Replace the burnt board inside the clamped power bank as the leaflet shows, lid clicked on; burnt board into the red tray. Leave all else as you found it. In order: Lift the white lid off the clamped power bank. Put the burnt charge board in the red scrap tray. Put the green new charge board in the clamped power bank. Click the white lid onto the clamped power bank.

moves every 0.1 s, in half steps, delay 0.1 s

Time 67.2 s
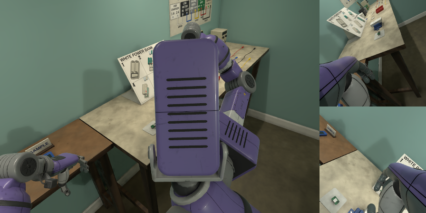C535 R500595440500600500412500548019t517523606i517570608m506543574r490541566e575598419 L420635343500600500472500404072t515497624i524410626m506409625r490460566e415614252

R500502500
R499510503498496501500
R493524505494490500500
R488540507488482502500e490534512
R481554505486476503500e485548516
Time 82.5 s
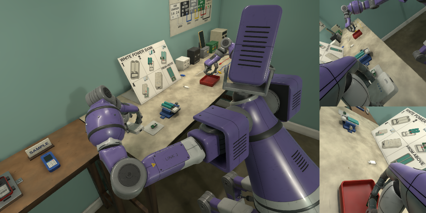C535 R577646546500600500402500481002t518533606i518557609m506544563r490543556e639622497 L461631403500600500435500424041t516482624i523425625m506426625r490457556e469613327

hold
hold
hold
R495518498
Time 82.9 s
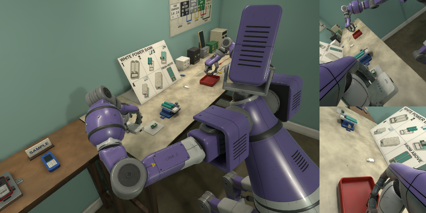C535 R577646547500600500402500482002t518533606i518557609m506544563r490543556e639621497 L461631403500600500435500424041t516482624i523425625m506426625r490457556e469613326

R490536495
R492544496500498500500 Lt502456483i498524493
R497544497
R497536499
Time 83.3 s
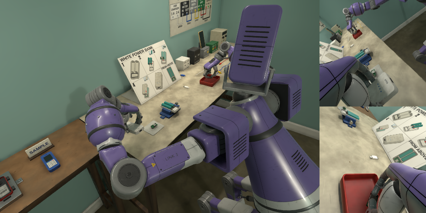C535 R576653546500600500402500482002t518533606i518557609m506544563r490543556e639624497 L461631403500600500435500424041t515482624i523426625m506426625r490457556e469613326

R500524500
R500512500
Rt499504497i502491495m500501500
hold
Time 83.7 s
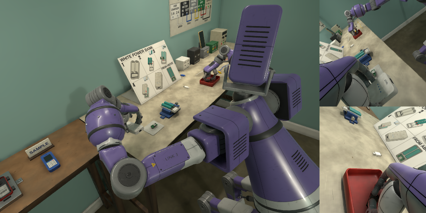C535 R576658546500600500402500482002t518533606i518557609m506544563r490543556e640626496 L461631403500600500435500424041t514482624i523426625m506426625r490457556e469613326

R500500500
Rt499503498i501493496
R500502500t500501499i500498499
Rt500499500i500501500
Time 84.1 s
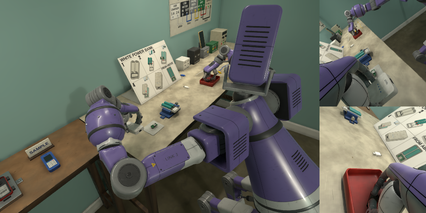C535 R576658546500600500402500482003t517533606i519557609m506545563r490543556e640626496 L461631403500600500435500424041t514482624i523426625m506426625r490457556e469613326

Rt500498500i500501500
Rt500497500i500502499
R500498500t500497500i499503500
R500492500t500495500i499508500m500499503r500499502
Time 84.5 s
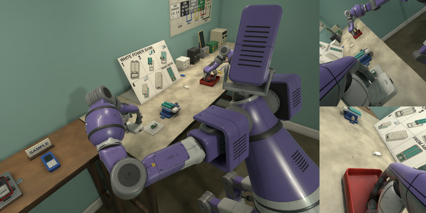C535 R576658546500600500402500482006t517531606i519559608m506545563r490543556e640626496 L461631403500600500435500424041t514482624i523426625m506426625r490457556e469613326

R500478500t499491501i498512500m500499506r500499505
R500464500i499510499m500500506r500499505
R494442496t499496500m500500506r500499506
R486428486m500499505r500499505
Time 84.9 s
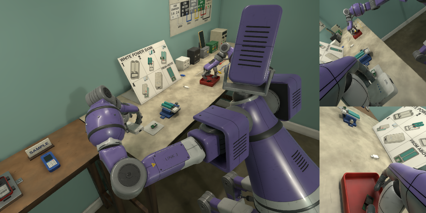C535 R576652546500600500402500482021t517522607i517571608m506544569r490542561e639625497 L461631403500600500434500424041t514482624i523426625m506426625r490457556e469613327

R467440463500496500500m500499504r500499504
R448460438500490500500e498490501
R437482425500488500500
R433494422500488500500
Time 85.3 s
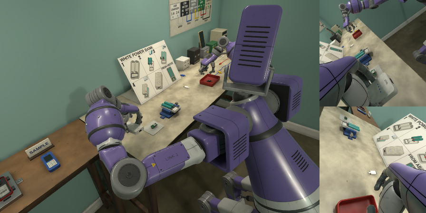C535 R567641536500600500403500477021t516522607i517572608m506543574r490540566e638621498 L461632403500600500434500424041t514482624i523426625m506426625r490457556e469613327

R433500422500488500500
R431502421498486501500
R431502421498486501500e469504507
R430500419498486501500e467500508
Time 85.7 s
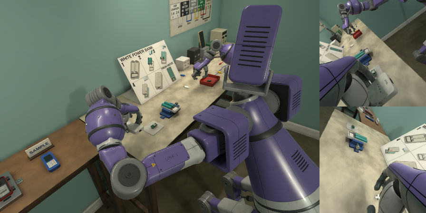C535 R552641519500600500405500468021t516522607i517572608m506543574r490540566e634623499 L461631403500600500434500424041t514482624i523426625m506426625r490457556e469613327

R433500420500488500500e460502508
R433502420500488500500
R431500423498488501500
R431500421498486501500
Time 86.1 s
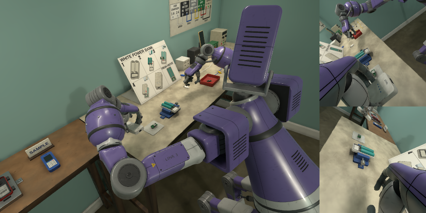C535 R537641502500600500409501459021t516522607i517572608m506543574r490540566e625623500 L461631403500600500434500424041t514482624i523426625m506426625r490457556e469613327

R431500421501486502500
R431500421501488502500
R433500420498488501500e430496496
R433500420498488501500e427492493
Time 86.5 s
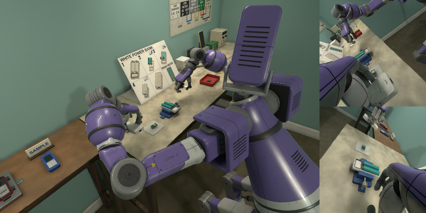C535 R522641484500600500413500450021t516522607i517572608m506543574r490540566e610624501 L461631403500600500434500424041t514482624i523426625m506426625r490457556e469613327

R434500424500488500500e428494488
R431502421501486502500e421496482
R433504422501486502500e422496478
R433508422500488500500e422496473
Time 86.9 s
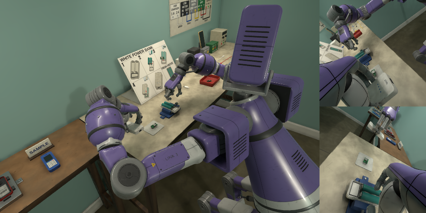C535 R507641467500600500419500442021t516522607i517572608m506543574r490540566e593622498 L461631403500600500434500424041t514482624i523426625m506426625r490457556e469613327

R431510421498488501500e422498467
R433512422499488503500
R436514423501488502500
R437516425500488500500
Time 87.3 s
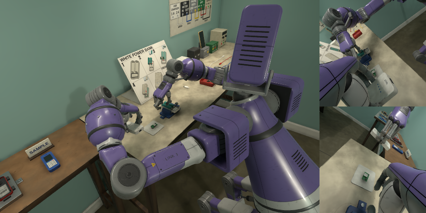C535 R492644450500600500425500434021t516522607i517572608m506543574r490540566e576622491 L461631403500600500434500424041t514482624i523426625m506426625r490457556e469613326

R443512438501492502500
R452512445501496502500e455494463
R466508459e470486475
R477504472e482478485
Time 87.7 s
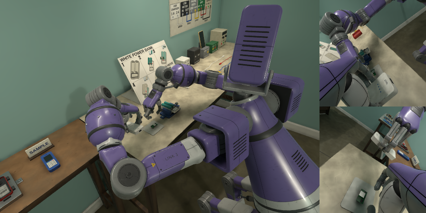C535 R481647436501600500428501430021t516522607i517572608m506543574r490540566e562621481 L461632403500600500434500424041t514482624i523426625m506426625r490457556e469613326

R489502487e494484496
Re501492502
R500500500
R500500500
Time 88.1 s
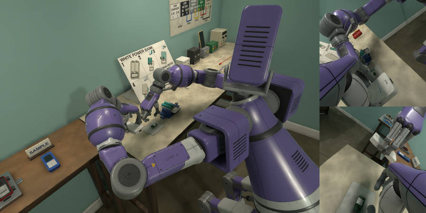C535 R479647434500600500428500430021t516522607i517572608m506543574r490540566e560618479 L461632403500600500435500424041t514482624i523426625m506426625r490457556e469613327

R501502497t501503500i500497500
R506516493t501505500i500495500
R511530490
R509536490i501495500
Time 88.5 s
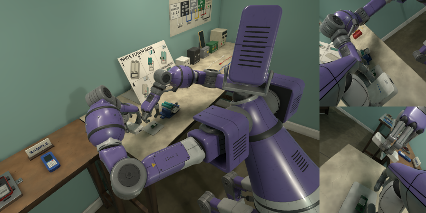C535 R479649433500600500428500430015t517525607i517568608m506543574r490540566e560619480 L461631403500600500435500424041t514482624i523426625m506426625r490457556e469613327

R508536493t500502500i500495500
R505530496i500495500
R500520500t500502500i500495500
R500510500t501503500i501495500
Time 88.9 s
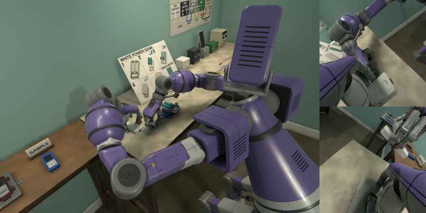C535 R481656431500600500428500430010t517528607i518563608m506543574r490540566e562623481 L461631403500600500434500424041t514482624i523426625m506426625r490457556e469613327

Rt501504500i501495500
Rt500504500i501495500
Rt500504500i501495500
Rt500499499i500499499
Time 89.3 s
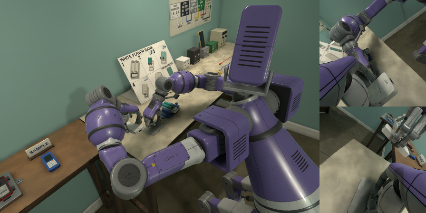C535 R481657431500600500428500430003t518532607i519557608m506543574r490540566e562624481 L461631403500600500435500424041t514482624i523426625m506426625r490457556e469613327

Rt500501498i500498498r500500499
Rt500504497i500496497m500500497r500500497
Rt501506497i501495497
Rm500500497r500500497 Lt505456483m500523491
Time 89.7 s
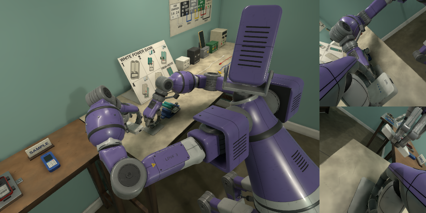C535 R481657432500600500428500430002t518533606i518557608m506543572r490540564e562624481 L461631403500600500435500424041t514482624i523426625m506426625r490457556e469613327

Rt500505498i501493497m500500497r500500497
R500498500m500500497
R500484500m500500497r500500497
R503466501499500503500
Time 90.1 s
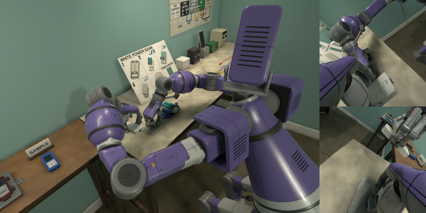C535 R481656432500600500428500430002t518533607i518557608m506543568r490540560e562624481 L461631403500600500435500424041t514482624i523426625m507426625r490457556e469613327

R512448509499498504500m500500497r500501497
R525440523502496506500
R548458544502494506500i502492496m500500497r500501498e546484539
R568486563500494506500e572506552
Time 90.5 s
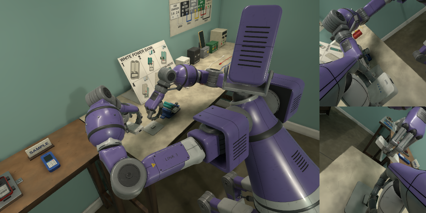C535 R485645435496600501430498429002t518533607i518557608m506544565r490541557e564620483 L461631403500600500435500424041t514482624i523426625m507426625r490457556e469613327

R577502572500494506500e585520552
R579508571500492506500m500501499r500502499e589524546
R569508560499494504500e581522534
R557508552499496503500e566518525
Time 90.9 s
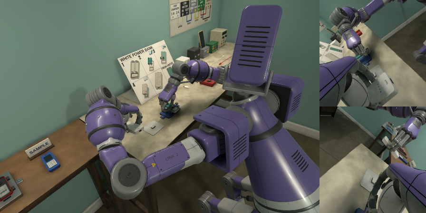C535 R501645450491600501433494426002t518533607i520557609m506544563r490543556e581623494 L461631403500600500435500424041t514482624i523426625m507426625r490457556e469613327

R542506538501496502500e550510516
R529506526501496502500
R514502514
hold
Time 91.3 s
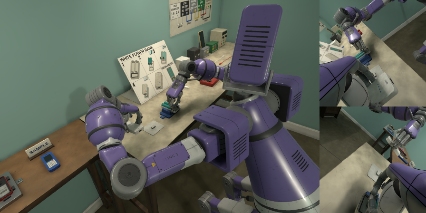C535 R509646457488599500435493424002t518533607i520557609m506544563r490544555e593625498 L461631403500600500435500424041t514482624i523426625m507426625r490457556e469613326

hold
hold
R500502500
R500510500
R500518500
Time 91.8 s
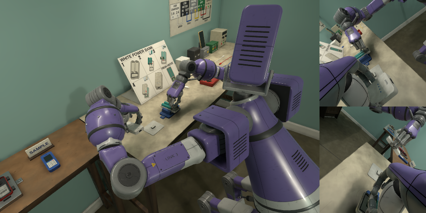C535 R509647457489599500435493424002t518533607i520557609m506544563r490544555e594626498 L461631403500600500435500424041t514482624i523426625m507426625r490457556e469613326

R500520500 Lt506456483
R500516500
R500510500
R502506499
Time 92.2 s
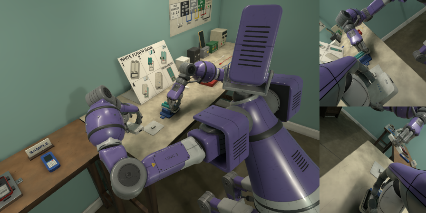C535 R509650457489599500435493424002t518533607i520557609m506544563r490544555e594628498 L461631403500600500435500424041t515482624i523426625m507426625r490457556e469613326

hold
R504504499
R504504501499500498500
R504504501501500496500
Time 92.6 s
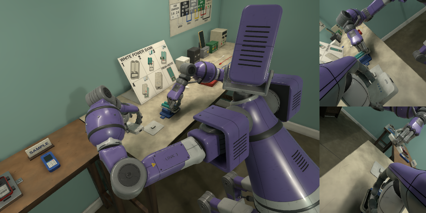C535 R509651457488599500435493424002t518533607i520557609m506545563r490544555e595628498 L461631403500600500434500424041t516482624i523426625m507426625r490457556e469613326

R503504501499500492500
R502504499500500489500
R502504499500500487500
R500504500499500485500
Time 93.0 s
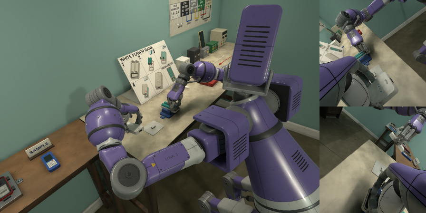C535 R510651457494600500435496424002t518534606i519557609m506545563r490544555e593627497 L461632403500600500435500424041t516482624i523426625m507426625r490457556e469613326

hold
R502504499
hold
hold
R502502499t501502499i500496498 L510502509
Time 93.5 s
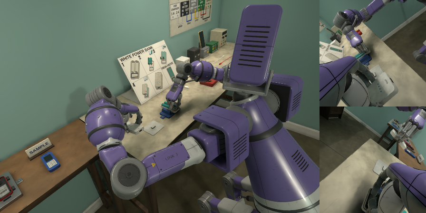C535 R510651457500600500435500424002t518533607i520557609m506544563r490544555e591626497 L461631403500600500434500424041t516482624i523426625m507426625r490457556e469613326

R500500500t500501500i500499500 L521502518
Rt500499500i500501500 L532504529
Rt500498500i500502500 L539506537
R500498500t500497501i500502500 L549506546
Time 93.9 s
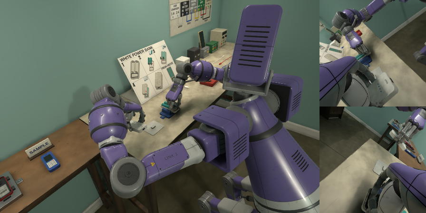C535 R510651457500600500435500424003t518533607i519558609m506545563r490544555e590626497 L465632407499600500435500424041t516482624i523426625m507426625r490457556e468613328

R500494500t500496501i500503500 L555506550
R500484500t499492499i499510499m500499504r500498504 L555508550e485500529
R498476501t499491499i498512499m500500506r500497506 L551508545
R493468505t499494499m500500507r500497507 L543504537
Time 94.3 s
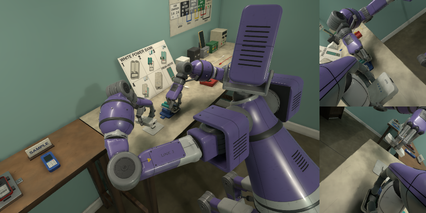C535 R510649457500600500435500424011t518528607i519563609m506544564r490543556e590625497 L476634417499600500435499424041t516482624i523426625m507426625r490457556e465614335

R488466509t500498500m500500506r500499506 L534504530t503456483
R490470508m500499505r500500504 L523502523
R492478507 L518502515
R495488504m500500502r500500501 L509502507502498499500
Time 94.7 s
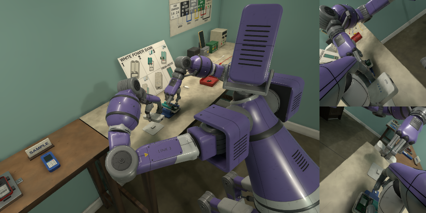C535 R508643459500600500435500424021t517522606i517572608m506543572r490540565e588621496 L484634424500600500434499424041t515482624i523426625m507426625r490457556e463615341

hold
L500500500
hold
R503500503 L501500502
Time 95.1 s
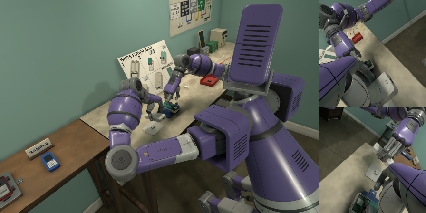C535 R508641459500600500435500424021t517522606i517572608m506543574r490540566e587620496 L485635425500600500435500424041t515482624i523426625m507426625r490457556e463615341

R519492517i499500500 L507500514501500502500
R538482533 L517502530504500505500
R555472550 L529502549507500508500e488498538
R568466563e562486518 L536504564510500509500
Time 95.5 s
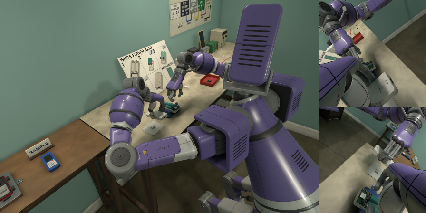C535 R513638464500600500435500424021t517522606i517572608m506543574r490540566e591620498 L487635430497600502435500424041t515482624i523426625m507426625r490457556e462615344

R574462569e568482516 L540504575513500512500
R573462567e564484511 L544504580516500513500
R566468559e551488507 L545506582516500513500
R554472548e537488503 L543506578513500512500
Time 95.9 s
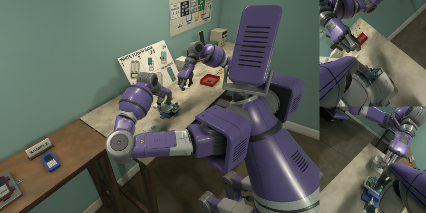C535 R529631479499600500435499424021t517522606i517572608m506543574r490540566e605617501 L496636447488599511435501424041t514482624i523426625m507426625r490457556e459615358

R540480539e530490502 L539514571509500507500
R526488525 L530520559
R513494512 L519530540
L509534520
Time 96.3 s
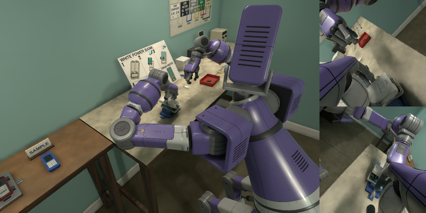C535 R537627486499600500435500424021t517522606i517572608m506543574r490540566e613615501 L503639461484597516435502424041t514482624i523426625m507426625r490457556e459615375

R500500500 L503530508
L501522502
R500500500 L500514500
hold
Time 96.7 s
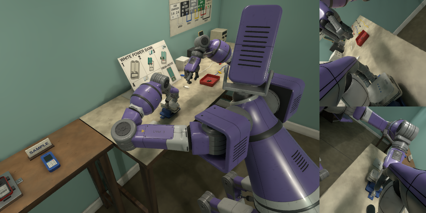C535 R537626486500600500435500424021t517522606i517572608m506543574r490540566e613615501 L504645463484597516435502424041t514482624i523426625m507426625r490457556e460619376

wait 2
L500502500
L500508500
L500514500
L500516500
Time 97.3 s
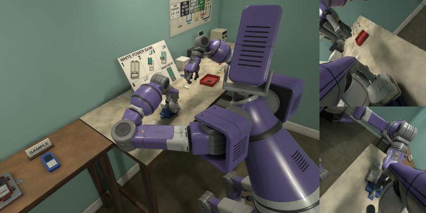C535 R537626486500600500435500424021t517522606i517572608m506543574r490540566e613615501 L504646463484597517435502424041t514482624i523426625m507426625r490457556e460619376

L499516498
L499518498
hold
hold
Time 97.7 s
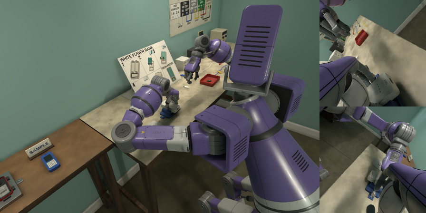C535 R537626486500600500435500424021t517522606i517572608m506543574r490540566e613615501 L504647463484597518435503424041t514482624i523426625m507426625r490457556e460620376

L500498500t506456483i498523494
L500494500
hold
hold
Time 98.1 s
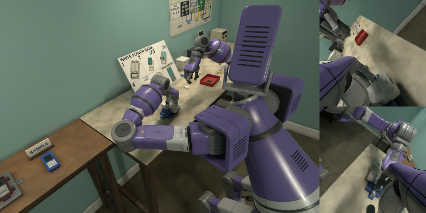C535 R537627486500600500435500424021t517522606i517572608m506543574r490540566e613615501 L504647463484597516435502424041t514482624i523426625m507426625r490457556e460620376

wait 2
L502498499t502476495i499512498m500512497
L502500499t499500500i500501500m500501500
Lt500501500i500499500m500499500
Lt500501500i500498500m500498500
L500498500t500501500i500498500m500498500
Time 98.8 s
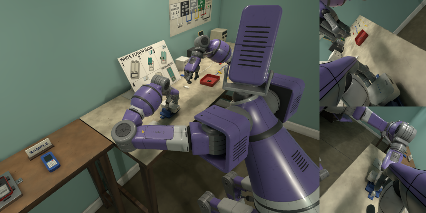C535 R537626486500600500435500424021t517522606i517572608m506543574r490540566e613615501 L505647463484597517435502424046t514485624i523424626m507424626r490457556e460620376

L500494500i500497500m500498500
L500482500497500499500t501507500i500492500m500493500r500501504
L498470501494500496500t501510500i500488500m500488500r500501505
L499454496491500493500t501511500i500488500m500488500r500501505
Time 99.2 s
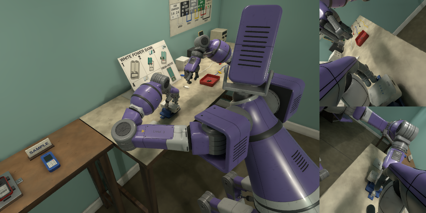C535 R537626486500600500435500424021t517522606i517572608m506543574r490540566e613615501 L505644463485598515435502424056t514489625i523418626m507419626r490458558e460619377

L498440488490500489500t500506500i500494500m500494500r500501505
L498436471489500487500r500501505
L499444456487500488500
L497456452488500490500
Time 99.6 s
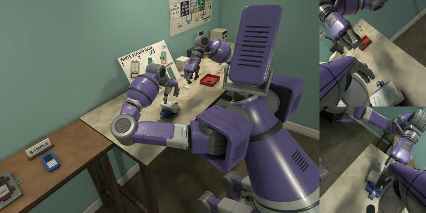C535 R537626486500600500435500424021t517522606i517572608m506543574r490540566e613615501 L504632458493599508435501424072t515497625i523409626m507410626r490460565e460614378

L499470456490500491500e497484474
L500480464493500492500e498490477
L499486475493500494500e498496484
L500494487e501496496
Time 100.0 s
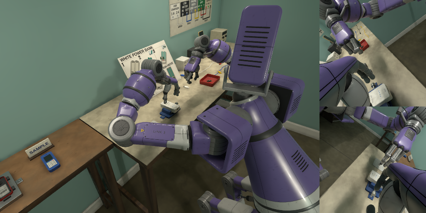C535 R537626486500600500435500424021t517522606i517572608m506543574r490540566e613615501 L504626449499600501435501424072t515497625i523409626m507410626r490460566e459611373

Le500500500
L500500500
hold
hold
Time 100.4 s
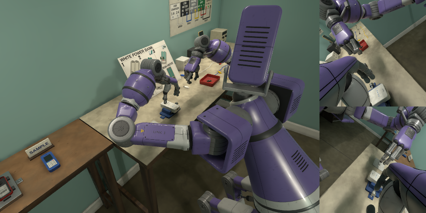C535 R537627486500600500435500424021t517522606i517572608m506543574r490540566e613615501 L504625448500600500435500424072t515497625i523409626m507410626r490460566e459611372

hold
hold
hold
hold
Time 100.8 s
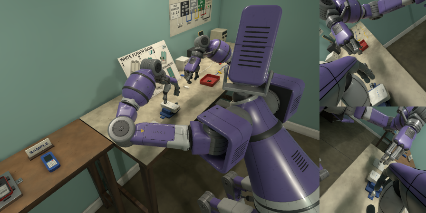C535 R537626486500600500435500424021t517522606i517572608m506543574r490540566e613615501 L504625448500600500435500424072t515497625i523409626m507410626r490460566e459611372

hold
hold
hold
hold
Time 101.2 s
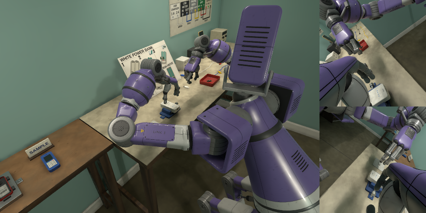C535 R537626486500600500435500424021t517522606i517572608m506543574r490540566e613615501 L504625448500600500435500424072t515497625i523409626m507410626r490460566e459611372

done
